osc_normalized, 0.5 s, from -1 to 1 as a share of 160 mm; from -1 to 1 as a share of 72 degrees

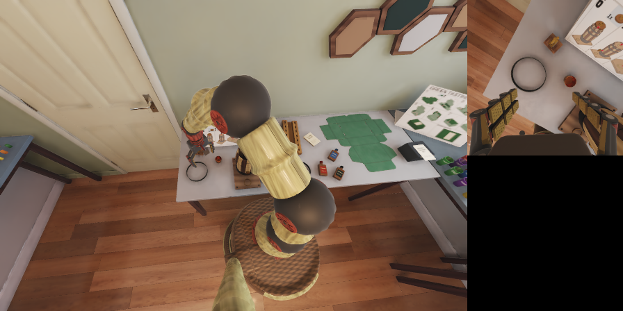R 503 229 157, -1 -1 -100, 43 -90 1, 118. Base. Camera 41 177 942, 48 -13 -87, -26 -97 0

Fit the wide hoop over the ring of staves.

[0.210, 0.443, -0.523, -0.003, 0.002, -0.137, -0.99, 0.000, 0.000, 0.000]
